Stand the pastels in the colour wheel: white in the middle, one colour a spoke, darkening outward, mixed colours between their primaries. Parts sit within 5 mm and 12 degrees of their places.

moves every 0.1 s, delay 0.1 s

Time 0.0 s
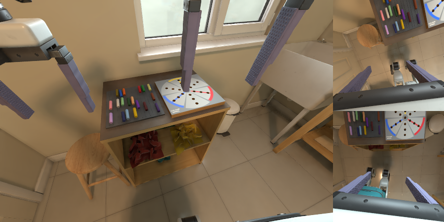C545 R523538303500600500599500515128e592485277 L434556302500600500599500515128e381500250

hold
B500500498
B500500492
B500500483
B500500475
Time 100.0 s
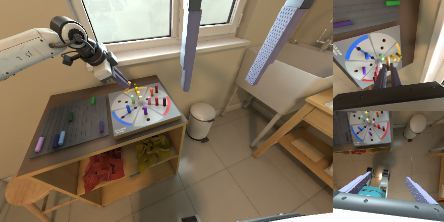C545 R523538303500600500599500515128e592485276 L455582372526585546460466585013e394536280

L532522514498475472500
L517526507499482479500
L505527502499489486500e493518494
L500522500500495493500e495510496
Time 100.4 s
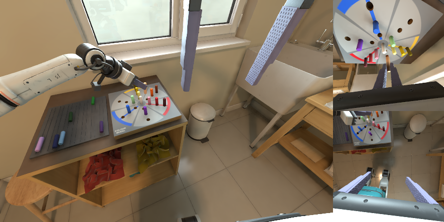C545 R523538303500600500599500515128e592485277 L470592378542572555422497563013e396549281

L499515499e498507498
L500507499e500505499
hold
hold
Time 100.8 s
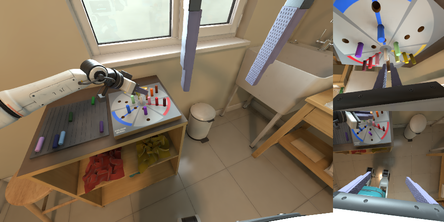C545 R523538303500600500599500515128e592485277 L470598378543570557420500561013e395551280

hold
L500502500499499500500
L501505500
L501509500500500500500
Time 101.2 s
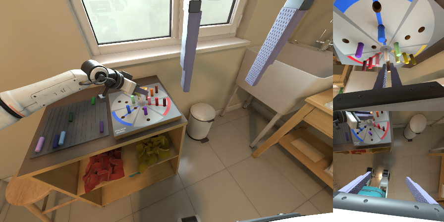C545 R523538303500600500599500515128e592485277 L470599378543571556420501560013e395552280

L500512500
L499512499
L499508500500500500511
L500504500
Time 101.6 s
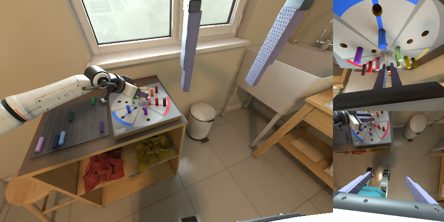C545 R523538303500600500599500515128e592485277 L470603378543571556420500560013e396554280

hold
hold
hold
hold
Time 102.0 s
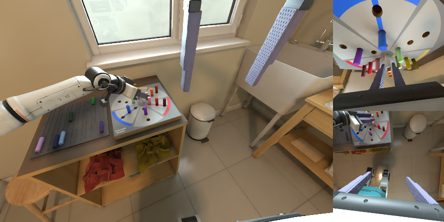C545 R523538303500600500599500515128e592485277 L470604378543571556420500560024e396554280

L499499500
L498493498
L494485494500501501500
L485472486501505505500
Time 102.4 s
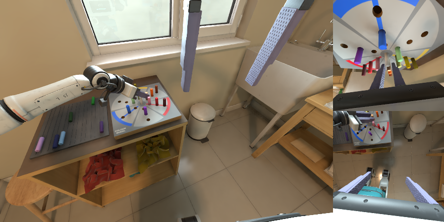C545 R523538303500600500599500515128e592485277 L469602377543571556420500560024e395554280

L473462478502510511500
L458462469503517520500
L446468462503524528500
L437479457503530534500
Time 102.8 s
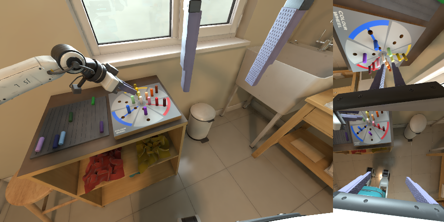C545 R523538303500600500599500515128e592485277 L451585364534579550441476577024e383541271

L431490455504533537500
L429496453504533538500
L429497453504533539500e473486456
L429497453504534539500
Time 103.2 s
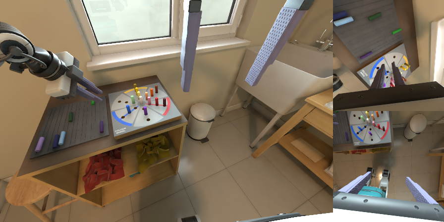C545 R523538303500600500599500515128e592485277 L425582346512588546496454589024e373536259

L430498453503534539500
L431505452503533539500
L434514453504532538500
L440524457504530536500
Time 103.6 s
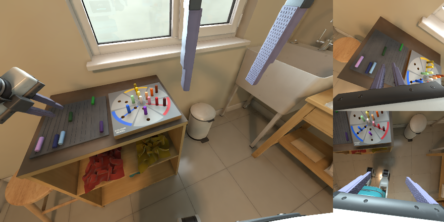C545 R523538303500600500599500515128e592485276 L395582326486584553563466570024e362535233

L448533462503527532500
L463536472502520524500
L477535482501513515500
L489527491500506507500
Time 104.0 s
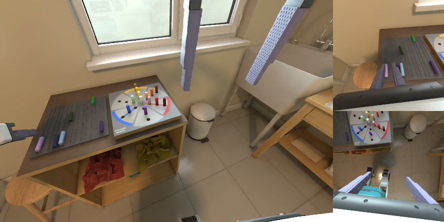C545 R523538303500600500599500515128e592485277 L375596311474572564591497541024e362541201

L496518497
L500509500500500500500
hold
L500500500
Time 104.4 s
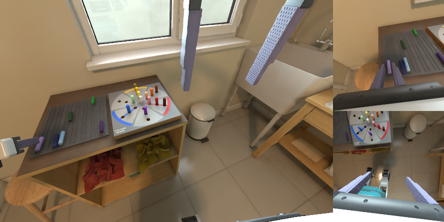C545 R523538303500600500599500515128e592485277 L373603310474571565593500537024e363540197

hold
L500501500
L499505500
L499510501
L500513501
L500514500
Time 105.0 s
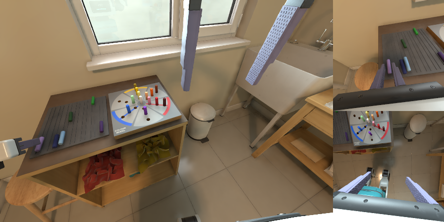C545 R523538303500600500599500515128e592485277 L373605310474571565593500537024e363541198

L499510500
L500507500500500500486
hold
L500501500
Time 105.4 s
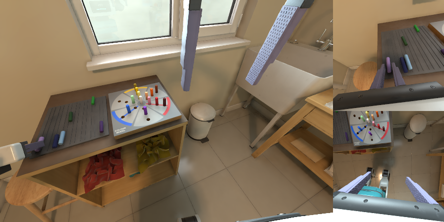C545 R523538303500600500599500515128e592485277 L373610310474571565593500537024e362541200

hold
hold
hold
L500499500
L500493500500500500496
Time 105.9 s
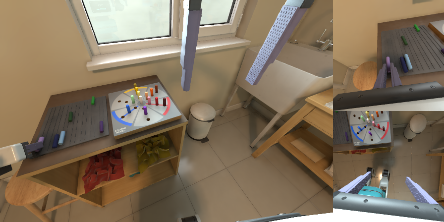C545 R523538303500600500599500515128e592485277 L373610310473571565593500537014e362541200

L501486501500499500500
L507476504499496496500
L514466509498493492500
L526460516496488485500
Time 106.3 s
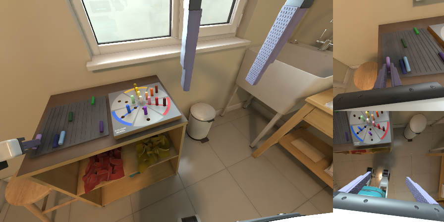C545 R523538303500600500599500515128e592485277 L374604311473572564592498540013e362540200

L538458522494482478500
L548461528493478474500e500486569
L555468531492476471500e507478572
L559479532492475469500
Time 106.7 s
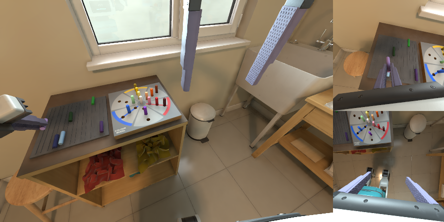C545 R523538303500600500599500515128e592485277 L390587320483584552574476562013e361538222

L561490532492474469500
L561498532492474468500
L562502532493474468500
L562503532493474468500
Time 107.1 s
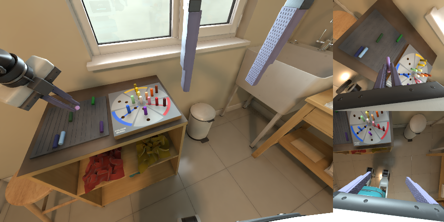C545 R523538303500600500599500515128e592485277 L416581334507592538528462588013e368532249

L562504533493474468500e518507530
L562506532493474468500
L560508531493475469500
L554515528494477472500
